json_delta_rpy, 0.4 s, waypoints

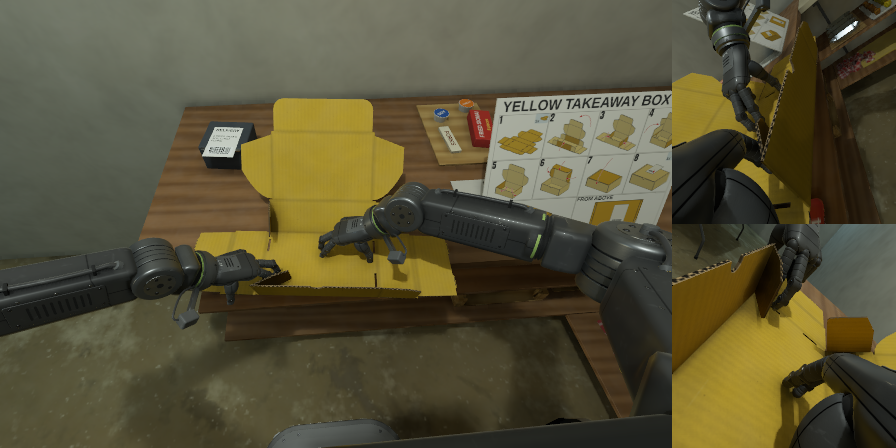R 474 -55 832, 2 3 -100, 26 97 4, 81, tips 14 -12 102, 20 89 104, 5 90 105, -8 34 56, -18 33 50. L 408 133 844, 5 -9 -99, -43 90 -10, 81, tips 13 11 103, 19 -89 104, 6 -90 105, -8 -33 56, -17 -32 51. Base. Head -5 53. Camera 123 -5 1420, 60 -5 -80, -8 -100 0

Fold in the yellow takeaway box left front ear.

{"right": {"position": {"x": -2.0, "y": -1.1, "z": -12.8}, "rotation": {"roll": -0.1, "pitch": 0.5, "yaw": 0.4}, "grip": 0.92, "thumb": {"thumb_x": -4.4, "thumb_y": 8.4, "thumb_z": 1.2}, "middle": {"middle_x": 1.0, "middle_y": -11.9, "middle_z": 3.0}, "ring": {"ring_x": 0.0, "ring_y": 0.0, "ring_z": -0.1}, "little": {"little_x": 1.0, "little_y": 0.2, "little_z": 0.0}}, "left": {"position": {"x": -16.2, "y": -6.7, "z": -4.2}, "rotation": {"roll": 0.6, "pitch": 0.6, "yaw": -1.4}, "thumb": {"thumb_x": 0.0, "thumb_y": 0.2, "thumb_z": 0.6}, "index": {"index_x": 2.0, "index_y": -3.9, "index_z": -1.6}, "middle": {"middle_x": -0.6, "middle_y": 0.0, "middle_z": 0.7}, "ring": {"ring_x": 0.0, "ring_y": 0.0, "ring_z": -0.1}, "little": {"little_x": 0.2, "little_y": 0.0, "little_z": -0.1}}, "base": {"forward": 0.0, "left": -0.1, "turn_left": 0.0}}
